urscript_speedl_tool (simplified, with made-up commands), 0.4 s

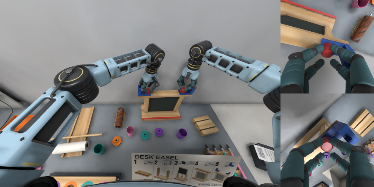R 275 400 417, 5 100 0, 77 -4 -63, 12, tips 18 -14 131, 19 14 131, -19 14 131, -19 -14 131. L 46 405 407, -6 100 8, -95 -3 -31, 12, tips 19 14 131, 19 -14 131, -19 -14 131, -19 14 131. Base. Head 0 48. Camera 689, 0 75 67, 100 0 0

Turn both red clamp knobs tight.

right: speedl(in_tool([-0.002, 0.001, 0.023, 0.00, 0.00, 0.69]), a=5)
right: rq_move(255)
right: set_thumb([0.000, 0.016, 0.000])
right: set_index([0.000, -0.016, 0.000])
right: set_middle([0.000, -0.012, 0.000])
right: set_ring([0.000, 0.007, 0.000])
left: speedl(in_tool([0.002, 0.000, 0.025, 0.00, 0.01, 1.26]), a=5)
left: rq_move(255)
left: set_thumb([0.000, -0.016, 0.000])
left: set_index([0.000, 0.012, 0.000])
left: set_middle([0.000, 0.011, 0.000])
left: set_ring([0.000, -0.015, 0.000])
set_base([0.000, 0.000, 0.000])
set_head([0.00, 0.00])
